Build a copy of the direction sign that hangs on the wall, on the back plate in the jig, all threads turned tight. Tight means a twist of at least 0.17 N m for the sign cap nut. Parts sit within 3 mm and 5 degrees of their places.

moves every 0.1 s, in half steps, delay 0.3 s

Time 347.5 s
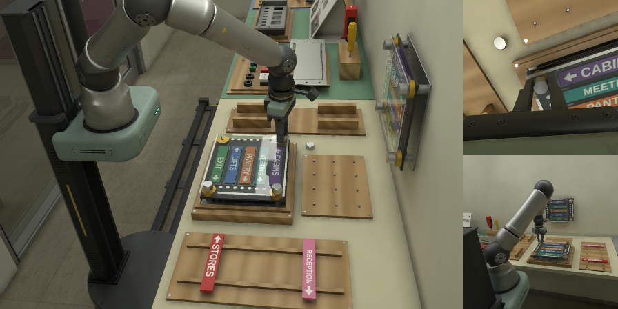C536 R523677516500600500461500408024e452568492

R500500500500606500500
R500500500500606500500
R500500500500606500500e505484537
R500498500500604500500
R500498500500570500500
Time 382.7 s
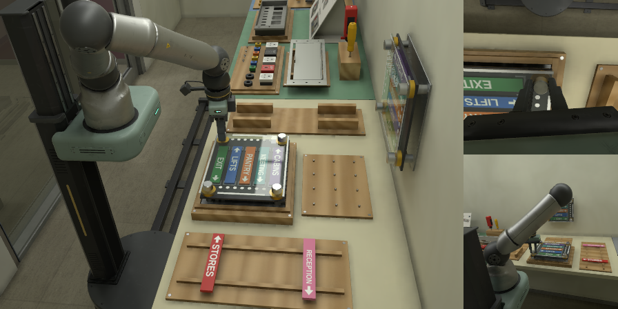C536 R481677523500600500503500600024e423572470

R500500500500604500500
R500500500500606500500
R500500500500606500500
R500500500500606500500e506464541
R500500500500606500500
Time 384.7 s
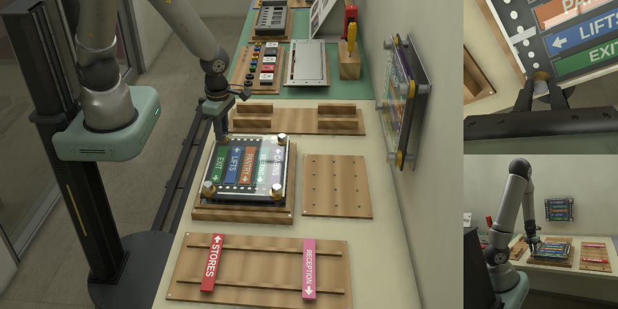C536 R481677523500600500447500415024e431543514

R500500500500606500500
R500500500500606500500
R500500500500606500500
R500500500500600500500
R500500500500560500500e500498508
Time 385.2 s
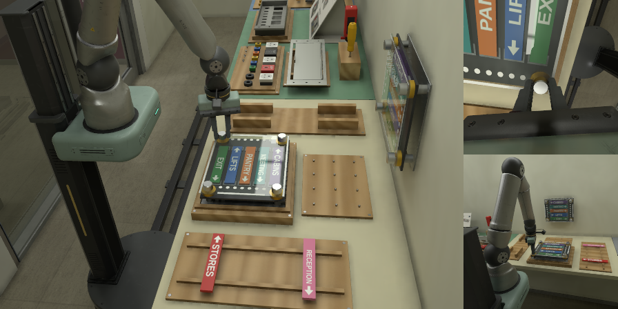C536 R481677523500600500400500501024e433541522

R500500500500520500500
hold
hold
R500500500500498500510
R500500500500500500509
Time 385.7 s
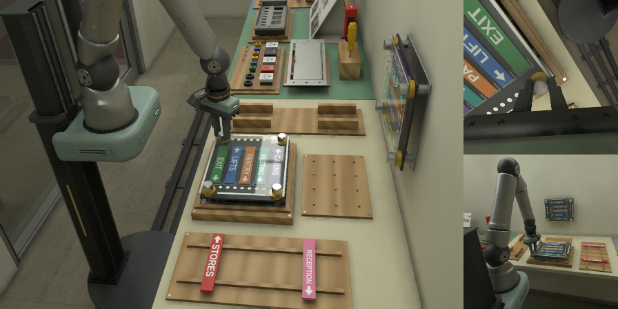C536 R481677523500600500424500564024e434541527

hold
hold
R500500500500492500500
R500500500500454500500
R500500500500412500500
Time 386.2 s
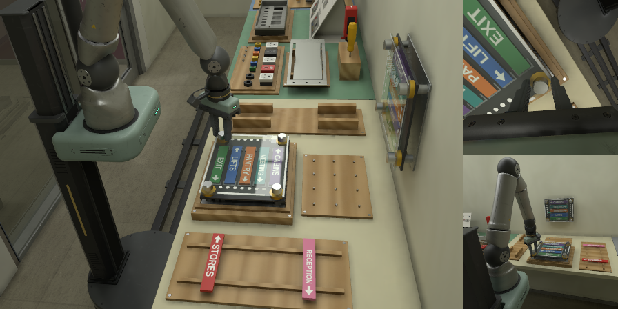C536 R481677523500600500424500565033e434541527

R499500499500396500500
R500500500500394500500e494504468
R500500500500394500500
R500500500500394500500
R500500500500394500500
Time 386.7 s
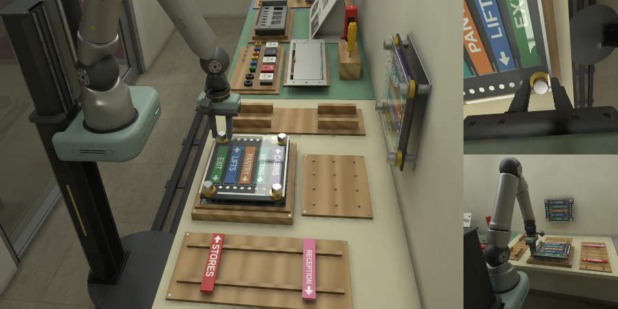C536 R481677523500600500401500514033e433541523

R500500500500392500500e491510462
R500500500500394500500
R500502500500394500500
R500502500500394500500
R500500500500394500500e491516457
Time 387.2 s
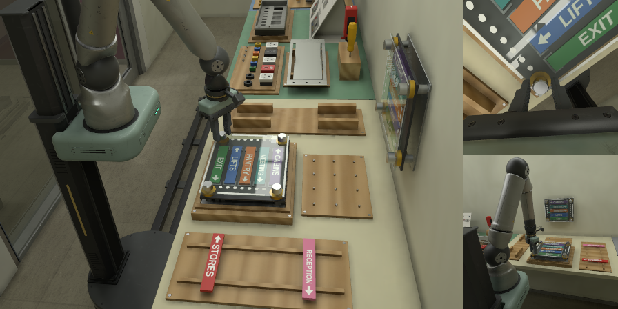C536 R481677523500600500437500422033e431543514

R500500500500394500500
R500500500500394500500
R500500500500394500500e492522452
R500500500500394500500
R500500500500394500500e492530449
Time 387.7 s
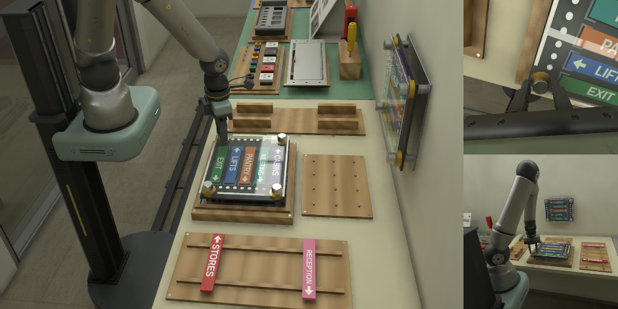C536 R481677523500600500535500406033e429547503

R500500500499394499500
R499500499499394499500e491534451
R500502500500394500500
R500502500500394500500
R500500500500392500500e494540456
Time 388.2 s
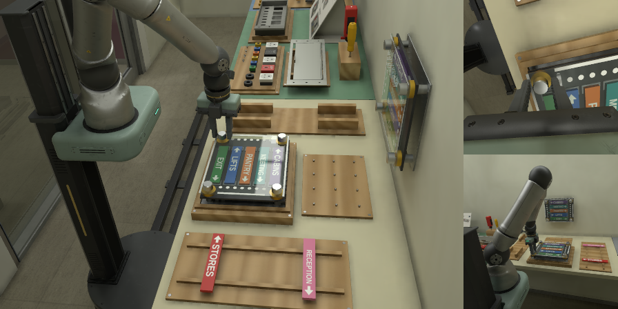C536 R481677523500600500598500482033e426554490

R500500500500392500500
R500500500500394500500e494542459
R500500500499394499500
R500500500499402499500
R500500500500440500500e499526480
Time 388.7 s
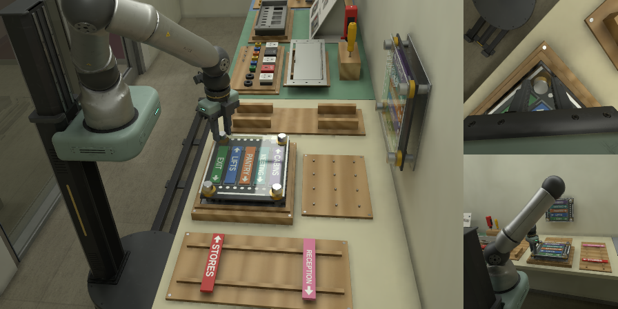C536 R481677523500600500573500568033e424565476

R500500500500480500500
hold
R499500501500500500467
hold
hold
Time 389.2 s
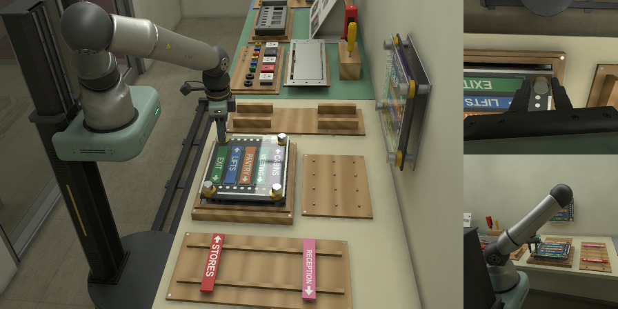C536 R481677523500600500503500600033e423573470

hold
R500500500500508500500
R500500500500546500500
R500500500500586500500
R500500500500604500500e506464532
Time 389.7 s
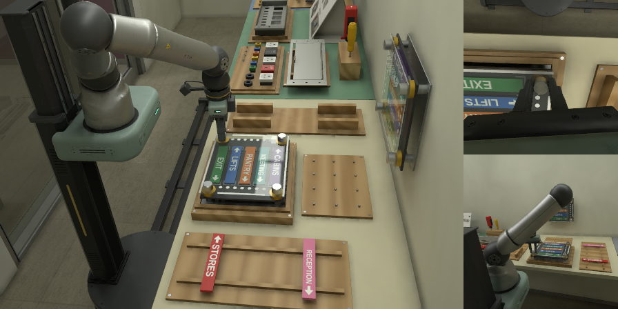C536 R481677523501600500503500600024e423572470

R500500500501606501500
R500500500501606501500
R500500500500608500500
R500500500500608500500e505462545
R500500500500606500500
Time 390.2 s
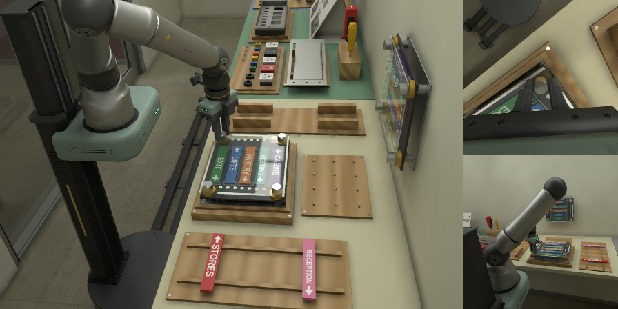C536 R481677523500600500571500570024e424564477

R500500500500606500500
R500500500500606500500e508468548
R500500500500606500500
R500500500500606500500
R500500500500606500500e509478546
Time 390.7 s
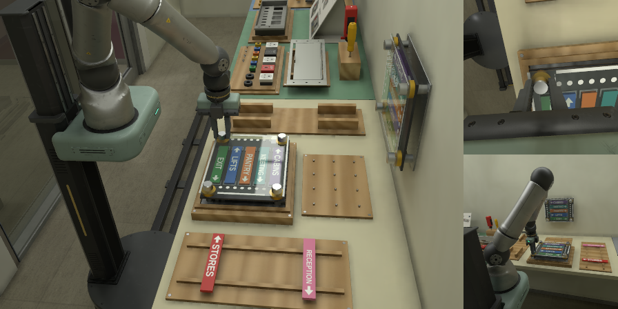C536 R481677523500600500597500474024e426554490

R500500500500608500500
R500500500500608500500
R500500500500606500500
R500500500500606500500e507488536
R500500500500606500500
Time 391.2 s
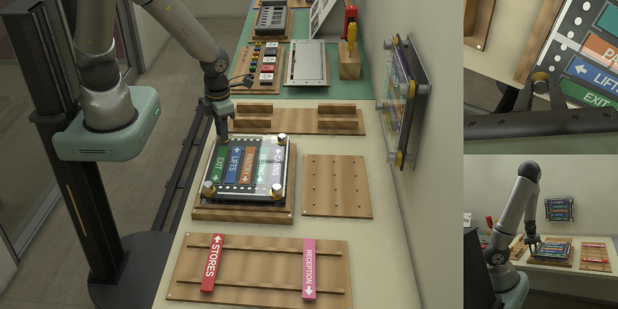C536 R481677523500600500527500404024e429547504

R500500500500606500500
R500500500500606500500
R500500500500606500500
R500500500500606500500e505494524
R500500500500606500500
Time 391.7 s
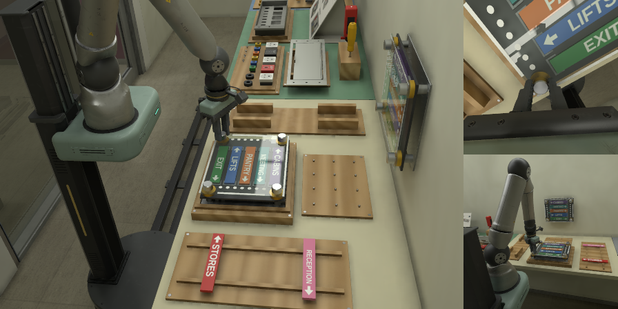C536 R481677523500600500431500427024e431543515

R500500500501608499500
R500500500501606499500
R500500500500598500500
R500500500500560500500
R500500500500520500500
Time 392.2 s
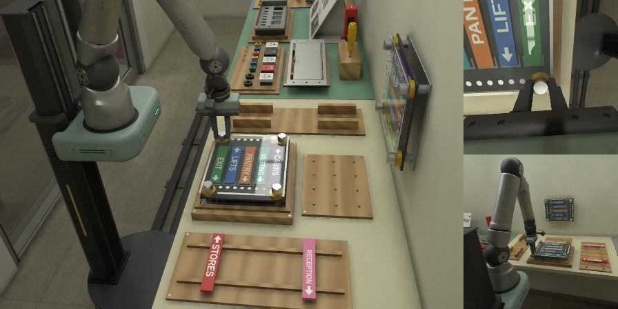C536 R481677523500600500402500522024e433541523

hold
hold
R500500500500500500510
R500500500500500500509
hold
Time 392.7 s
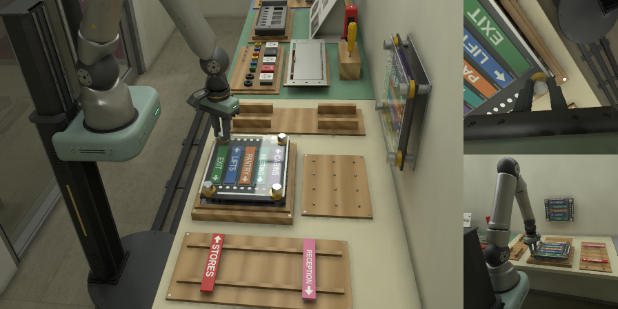C536 R481677523500600500423500564024e434541527

hold
R500500500500474500500
R500500500500430500500e493502478
R500500500500402500500
R500500500500396500500
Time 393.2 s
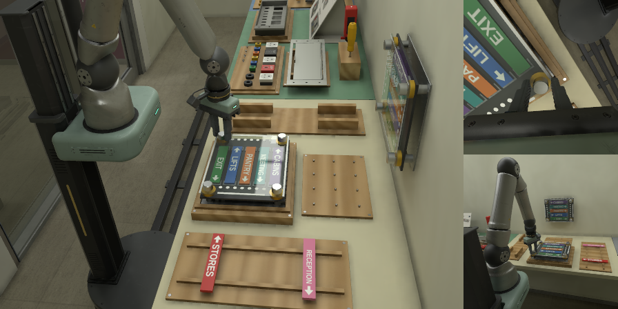C536 R481677523500600500422500562033e434541527

R500500500500394500500
R500500500500394500500e493506466
R500500500500394500500
R500500500500394500500
R500500500500394500500
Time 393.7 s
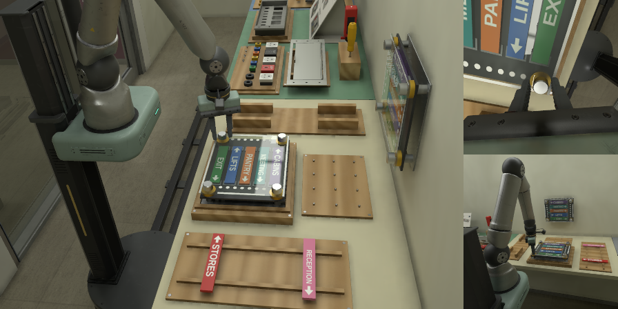C536 R481677523500600500404500473033e432542521

R500502500500394500500e493512461
R500502500500394500500
R500500500500394500500
R500500500500394500500e491516457
R500500500500394500500
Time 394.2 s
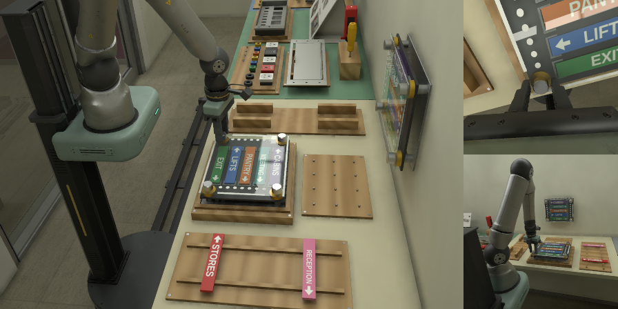C536 R481677523500600500464500407033e430544511

R500500500500394500500e491522451
R500500500499394499500
R500500497499394499500e491528451
R499500501500394500500
R500500500500394500500
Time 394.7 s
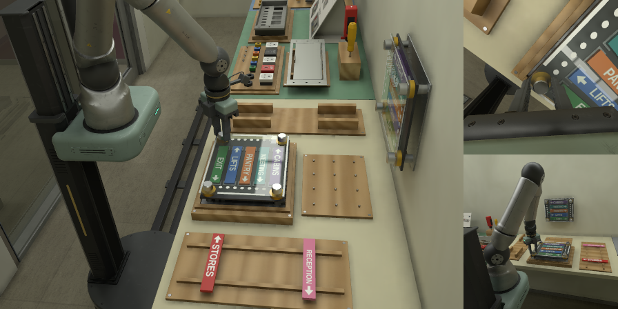C536 R481677523500600500569500428033e428549498

R500500500500392500500e493536451
R500502500500394500500
R500502500500394500500e494542454
R501500501499394499500
R500500500499394499500
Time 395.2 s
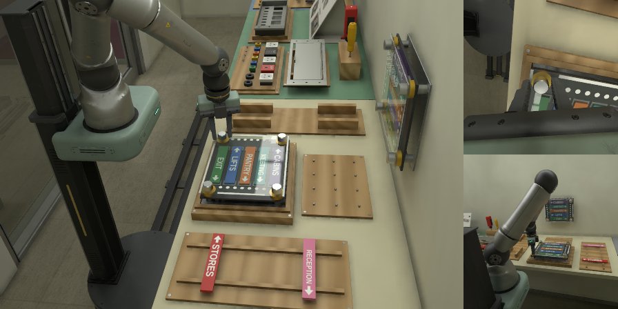C536 R481677523500600500597500523033e425558485

R499500501500394500500e497544459
R500500500500394500500
R501500499500418500500
R500500500500462500500
hold
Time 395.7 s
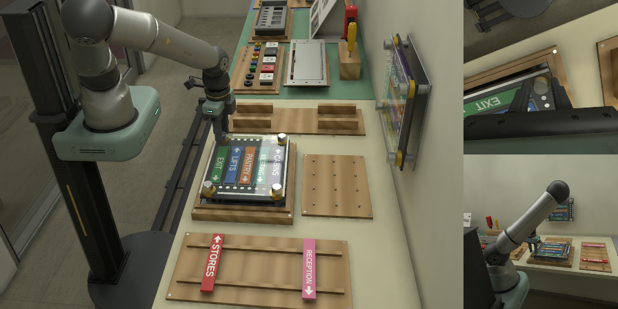C536 R481677523500600500530500595033e423569473

R500500500500500500500
R500500500499500501467
hold
hold
hold
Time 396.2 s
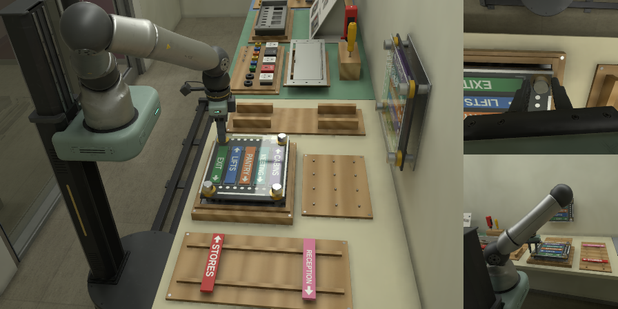C536 R481677523500600500503500600028e423573470

R500502500500526500500
R500502500500568500500e501478517
R500502500500596500500
R500500500500606500500e503462535
R499500501500608500500
R499500501500608500500
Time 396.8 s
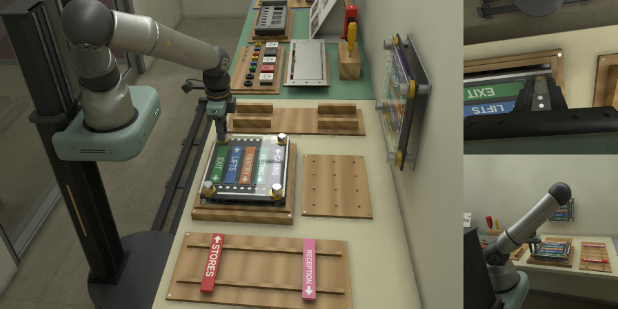C536 R481677523500600500527500596024e424570472

R499500501500606500500e508462542
R500500500500606500500
R500500500500606500500
R500500500500606500500e508468548
R500500500500608500500
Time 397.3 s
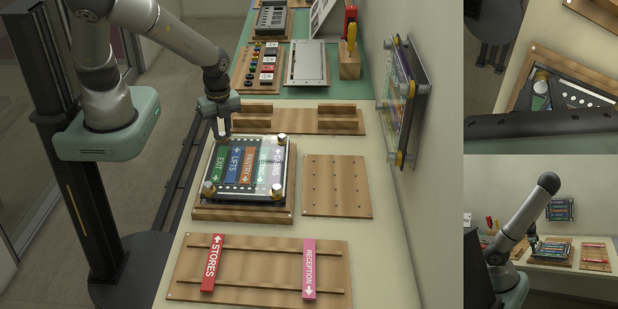C536 R481677523500600500597500526024e425559483

R500500500500608500500
R500500500500606500500e509476546
R500500500500606500500
R500500500500606500500
R500500500500606500500
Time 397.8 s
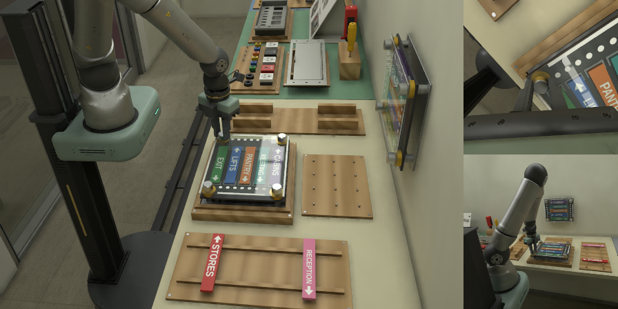C536 R481677523500600500571500430024e427550497

R500500500500606500500e509488538
R500500500500606500500
R500500500501606501500
R500500500501606501500
R500500500500606500500
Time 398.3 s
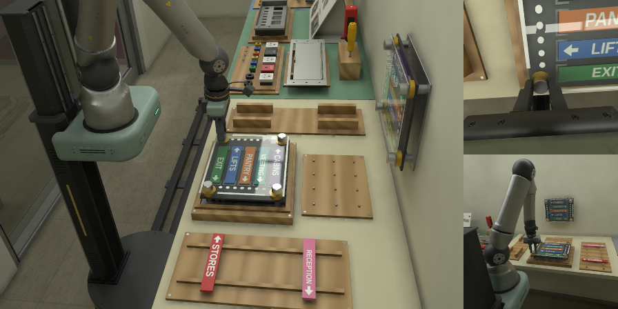C536 R481677523500600500476500403024e430545509

R500500500500606500500e507494528
R500500500500608500500
R500500500500606500500
R500500500500606500500
R500500500500606500500
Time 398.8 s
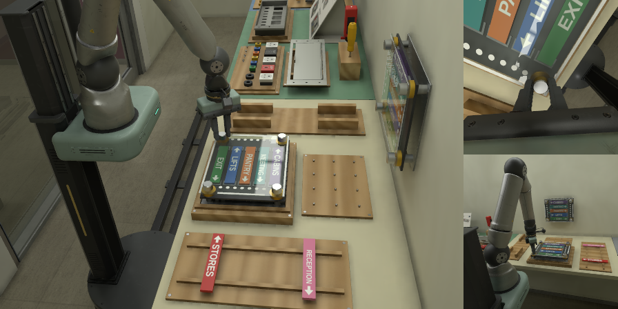C536 R481677523500600500404500471024e432542519

R499500499500582500500e502498515
R499500499500538500500
hold
hold
R499500499500498500510
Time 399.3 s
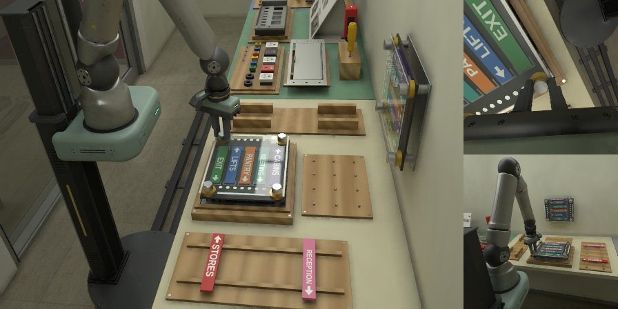C536 R481677523500600500421500561024e434541526

hold
R500500500
hold
R500500500500492500500
R500500500500454500500
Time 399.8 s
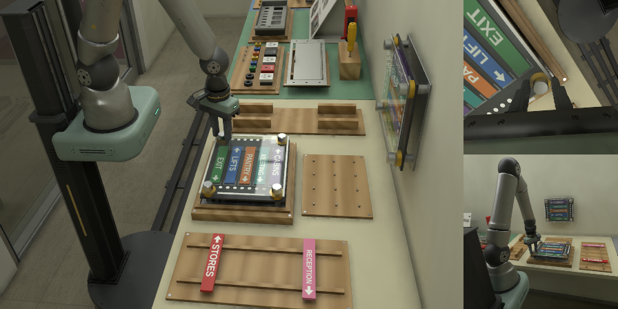C536 R481677523500600500424500565034e434541526

R500500500500414500500
R500500500500396500500
R500500500500394500500e493504469
R500500500500394500500
R500500500500394500500
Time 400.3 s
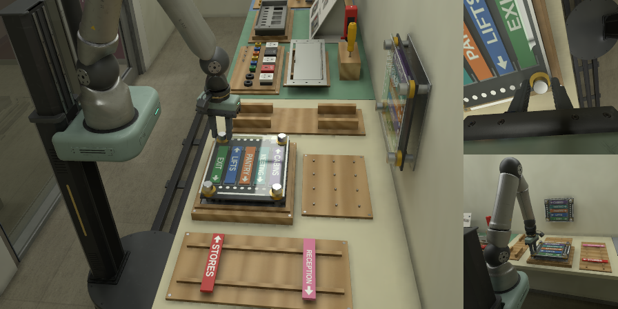C536 R481677523500600500403500524034e433541524

R500500500500394500500e493508466
R500500500500394500500
R500502500500394500500
R500502500500394500500e491512459
R500500500500394500500
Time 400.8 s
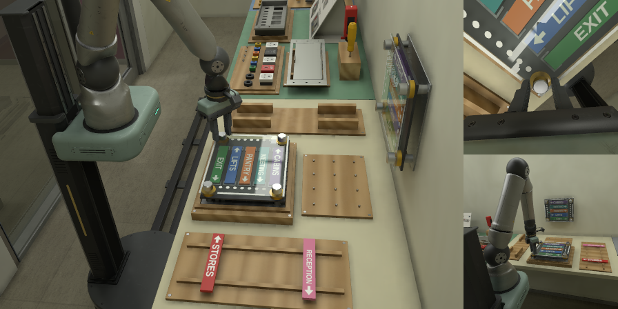C536 R481677523500600500429500429034e431543515

R501500499500394500500e491516457
R501500501500394500500
R500500500500394500500e491520454
R499500499499394499500
R500500500500394500500e489526450
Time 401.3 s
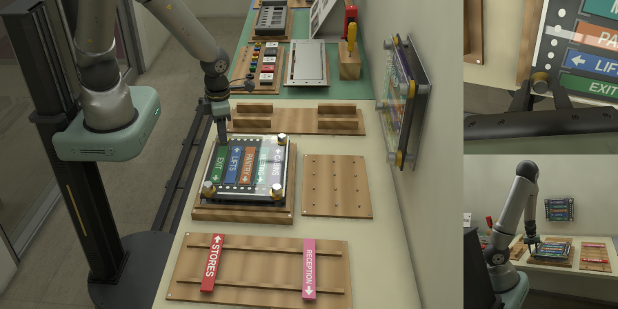C536 R481677523500600500525500403034e429546504

R499500501500394500500
R500502500500394500500
R500502500500394500500e493536448
R501500499500394500500
R500500500500394500500e492540452
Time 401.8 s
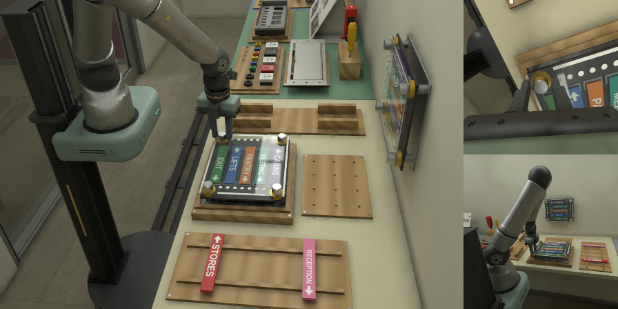C536 R481677523500600500593500462034e426553491

R499500501500394500500
R500500500500392500500
R500500500499394499500e495540461
R500502500499394499500
R500502500500400500500
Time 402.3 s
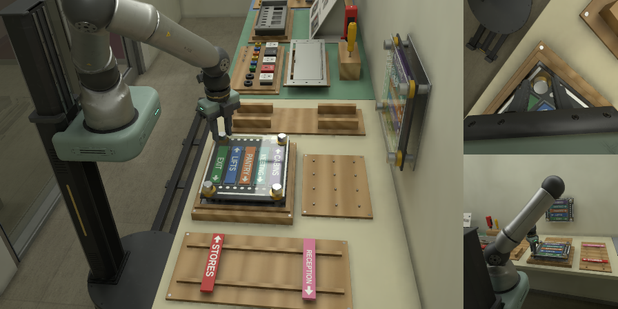C536 R481677523500600500573500568034e424564478

R500500500500440500500
R500500500500480500500
hold
R500500500500502500466
hold
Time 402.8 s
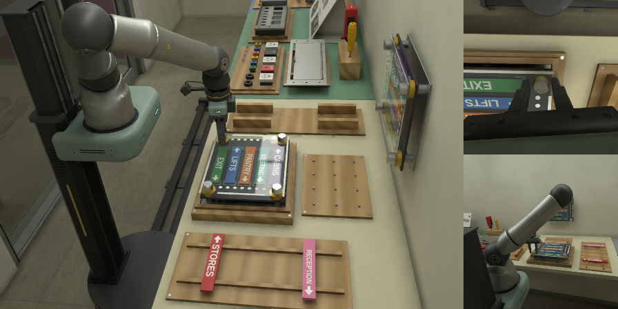C536 R481677523501600500503500600034e423573470

hold
hold
R500500500500508500500
R500500500501546501500e500490508
R500500500501586501500
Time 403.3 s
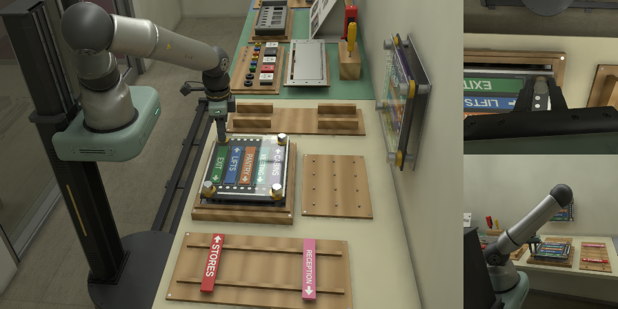C536 R481677523500600500503500600024e423573470

R500500500500602500500e503464530
R500500500500606500500
R500500500500608500500
R500500500500608500500e505460542
R500500500500606500500
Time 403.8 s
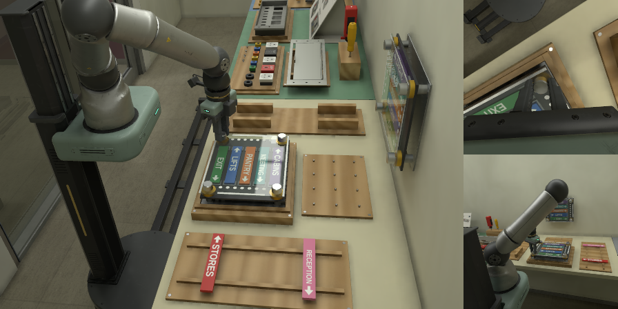C536 R481677523500600500563500577024e424568474

R500500500500606500500
R500500500500606500500e508464545
R500500500500606500500
R500500500500606500500
R500500500500606500500e508474548
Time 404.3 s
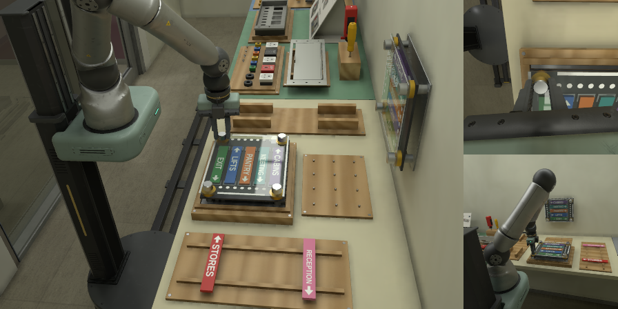C536 R481677523500600500599500484024e426556487

R500500500499606501500
R500500500499606501500
R500500500500608500500
R500500500500608500500e507484539
R500498500500606500500
